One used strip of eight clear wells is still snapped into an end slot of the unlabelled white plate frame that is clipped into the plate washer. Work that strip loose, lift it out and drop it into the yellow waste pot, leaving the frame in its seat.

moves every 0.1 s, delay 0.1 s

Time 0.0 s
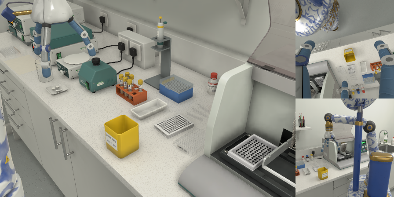C531 R445573427501600500510499599142t500418647i571541647m429541647e439526347

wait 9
R501500499
R507502497t500506500i495497500m505497500
R515505494500501501500t500512500i490494500m510494500
R523508491500502501500t500511500i490494500m510494500
R531511488501503501500t500509499i491495499m509495499
R540514485501503502500t500506500i491495500m509495500
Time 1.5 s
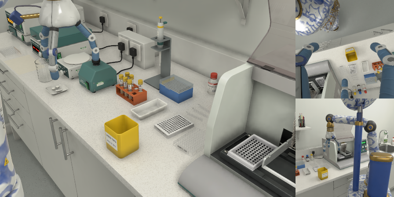C531 R451575425500600500512500599126t500429647i561535647m439535647e440525345

R546516483500503502500t500505500i490495500m510495500
R549518483500504502500t500506500i490494500m510494500
R549518483501504501500t500507500i490494500m510494500
R549518483501504501500t500508500i490494500m510494500
R549518483500504501500t500508500i490494498m510494498
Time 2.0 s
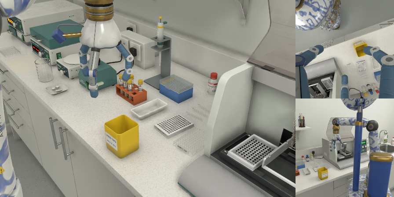C531 R475584416496600502518499598097t500439647i547527647m453527647e443525341

R549519485500504502500t500508500i490494494m510494494
R549519485501504502500t500508500i490494490m510494490
R550519486501504501500t500508500i489494488m511494488
R550520486500504501500t500511495i490494492m510494492
R550521488500504501500t500512491i490494496m510494496e519509524
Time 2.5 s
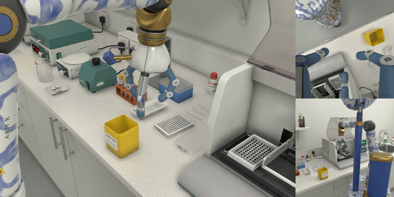C531 R501594407492600504525499597063t500452647i530517637m470517637e450526347

R550521489501504501500t500512488i491495498m509495498e522512525
R549521491501503501500t500512490i495497499m505497499
R549522492501503502500t500509495i495497500m505497500
R549523494501504502500t500507498i496498500m504498500
R549525496501504501500t500505500i496498500m504498500
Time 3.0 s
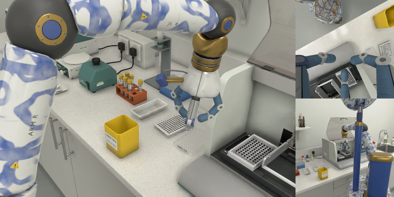C531 R527605401488599505531499595032t500471633i519511633m481511633e464534359

R549527500501504501500t500505500
R547528504501504501500t500506500
R543530510t500506500
R538532516501502500500t500501499i498499499m502499499
R529532520t500504497i493496496m507496496
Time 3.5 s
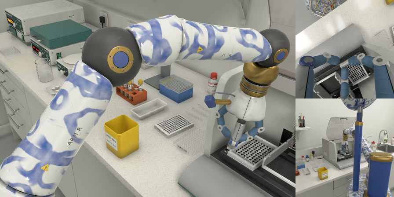C531 R552620402485599506537500593021t500480633i515509633m485509633e486551368

R519529520t500501499i498499499m502499499
R510522517t500505498i496497497m504497497
R506516513t500500501i504502502m496502502
R503509506
R501503502t500499502
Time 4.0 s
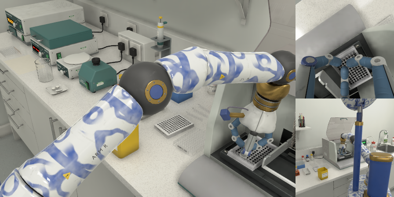C531 R562634410485599506538500593012t500484631i511506630m489506630e498567373

hold
hold
hold
R499501500
R499503500
R499504501
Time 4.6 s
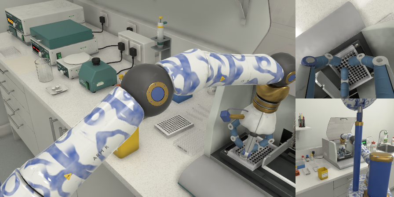C531 R563635411486599507538499593018t500483633i515509632m485509632e498567373

R498505501
R498505501
R499504500e497501505
R499504500e498501505
R498505501
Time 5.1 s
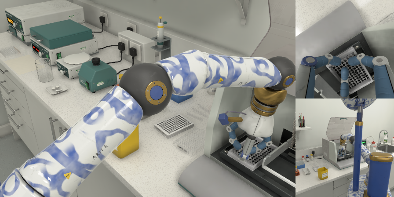C531 R562637411486599507538499593018t500483633i515509632m485509632e497567374

R499505500
R500505500
R500505500
R500505500
R500506500t500499501
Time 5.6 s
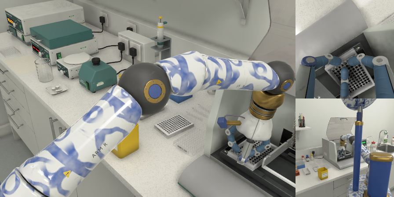C531 R562640411486599507538499593018t500483632i515509632m485509632e497567375

R500499500
Rt500498503
Rt500498502
Rt500498502
hold
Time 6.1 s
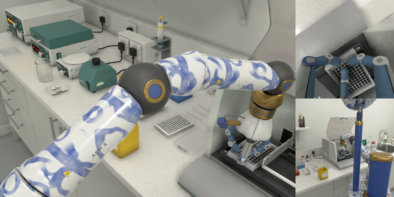C531 R562640411486599507538499593018t500483632i515509632m485509632e497567375

hold
R505501504
R510501507
R511501508t500498501
R510502507t500501500
R509503504502500497500t500505498
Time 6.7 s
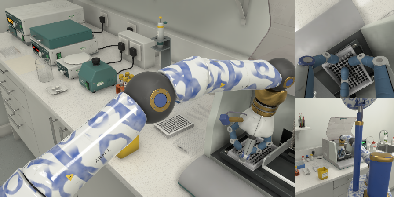C531 R563639414485599506538500592023t500476635i515509632m485509632e499572375

R507504502504500495500t500509497
R506504501506499493500t500511496
R506504501507499492500t500513495
R506504501507499492500t500515495
R506504502506499492500t500516494
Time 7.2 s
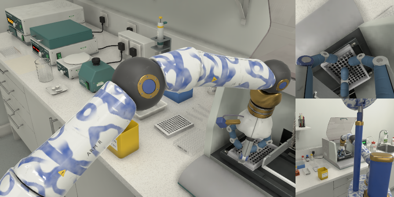C531 R564639414495599514539489592024t500474635i515509632m485509632e495565375

R506504502505498493500t500516494
R506504503505498494500t500515494
Rt500515494
Rt500515494
Rt500515493
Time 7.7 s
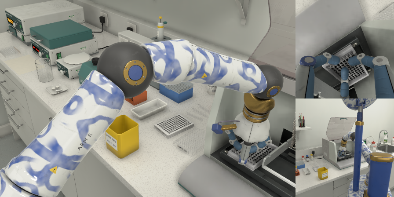C531 R564638413503598520537480591020t500480633i515509632m485509632e490557372

Rt500505498
R500502500500500501500t500497502i501501502
R498503498496500507500t500494504i501502503
R495503496492499514500t500493504
R495503495491500517500t500492504
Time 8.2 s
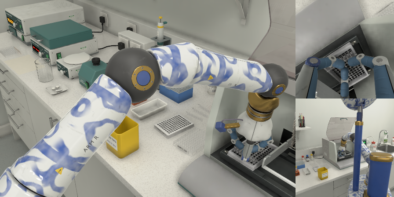C531 R565639414496598517537486592013t500490629i514509631m485509632e492559373

R496504495491500516500t500499504i500499502m502499500
R497504496494500510500t500503502i497497501m504498500
hold
R499501499t500500499i496497500m504498500
R500501500500500501500t500501499i500499499m501500499
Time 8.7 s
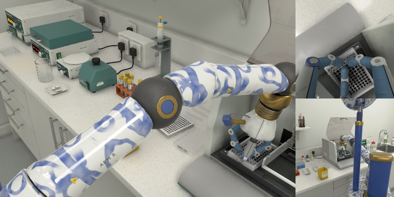C531 R562640412479597507539502592010t500488633i512508633m488507632e502574373

R500501500t500502498i498498498m502499498
hold
R500499500t500503499
R500497500
R500494500
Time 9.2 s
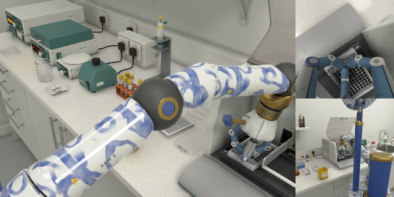C531 R562640412478597507539502592008t500488632i509507631m490507631e502575373

R500492500m501498499
R500489500
R500487500
R500492500
hold
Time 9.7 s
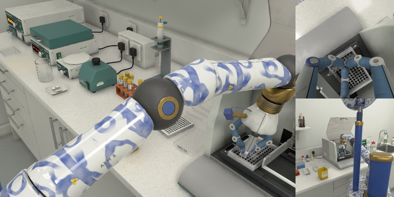C531 R562635412478597507539502592007t500489632i509506630m489507632e502574373

hold
R495495496m502497499
R490490492
R482486488500499500500i499499500m503497498
R475485484500498499500
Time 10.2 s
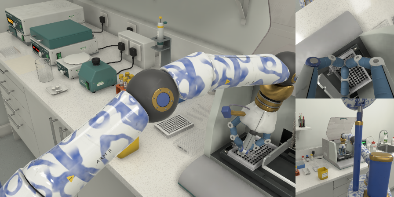C531 R559632410478597507539502592007t500489632i509506630m489507632e500569372

R463485483500494498500e460453497
R454486486499490497500
R449488494499488496500
R448490502499487496500
R449492511499487497500
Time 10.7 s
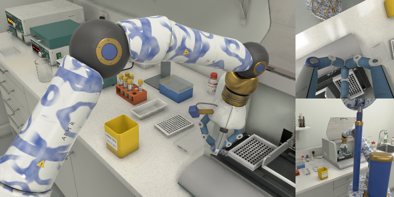C531 R538625404483598505525500597006t500489632i508505630m489507632e479546369

R451494519500487497500
R454496525500487496500
R456497528500487496500
R457498532500487497500
R459499534500487497500e480498507
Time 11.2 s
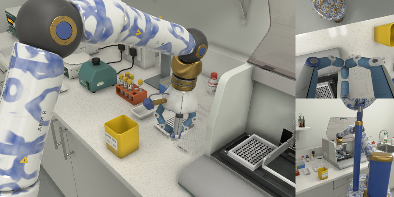C531 R513623416489599502501498600006t500489632i508505630m489507632e462536365

R460501534500487496500
R461502535500488496500
R463504536500488497500
R463506537501487497500
R464508538501487496500
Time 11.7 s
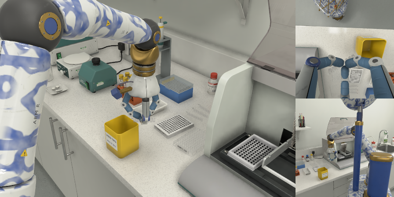C531 R493624435496600499477500597006t500489632i508505630m489507632e453536370

R466510536501488497500
R472514531501493498500
R478516525
R486516516
R493515508e495507510
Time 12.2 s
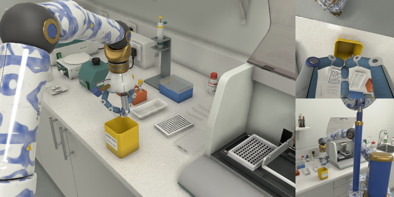C531 R478631452500600500464501593006t500489632i508505630m489507632e448542380

R497509503
Rm504498497
R500500500500499500500
hold
hold
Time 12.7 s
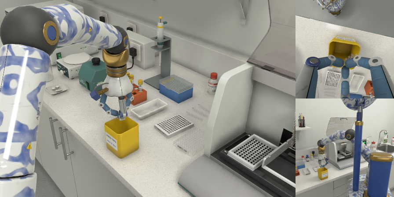C531 R476634453500600500464500593006t500489632i508505630m490508632e447544383

R500505500
R500511500
R500513500
R500512500t500502499m502497498
R500508500t500501500m501499500
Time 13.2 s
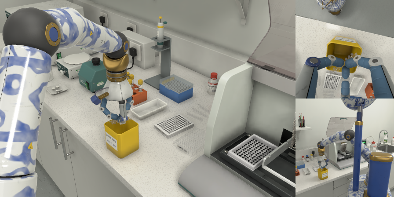C531 R476639454500600500464500593006t500489632i508505630m490508632e447545384

Rt500499500m499500500
Rt500498500i501501500m499501500
Rt500497500i502501500m498501500
Rt500495500i504502500m496502500
Rt500493500i507504501m494502500
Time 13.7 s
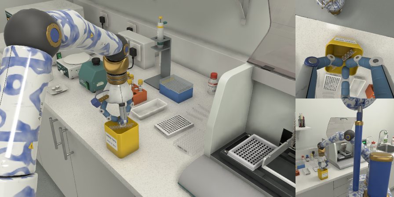C531 R476640454500600500464500593009t500487632i509506630m489509632e447546385

Ri507504502
hold
hold
R500498500t500498501i503501501m497501501
R500492500t500492501i507504501m493503501
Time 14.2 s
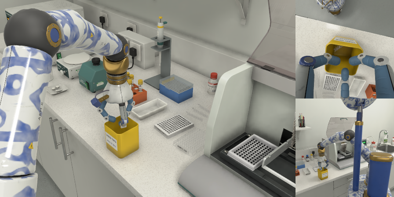C531 R476640454500600500464500593023t500480632i517510632m484510632e447545385

R500484500t500488501i510506501m489505501
R500474500t500490500i509505500
R500467500m495503500
R500467500
R500472500
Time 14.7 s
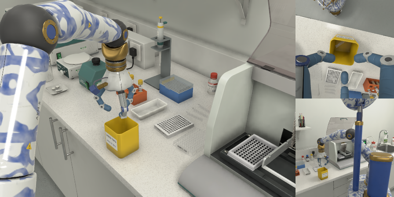C531 R476628454500600500464500593047t500468633i527515633m473515633e447543382

R500480500
R500486500
R501493500
hold
hold
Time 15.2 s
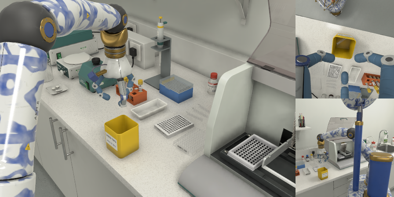C531 R476620454500600500464500593048t500468633i528516633m473516633e447541379

hold
hold
hold
hold
hold
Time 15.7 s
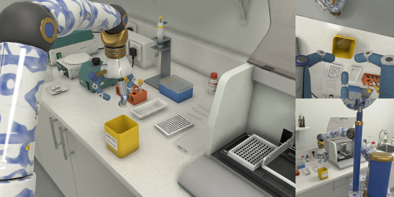C531 R477620454500600500464500593048t500468633i528516633m473516633e447541380

hold
hold
hold
hold
hold
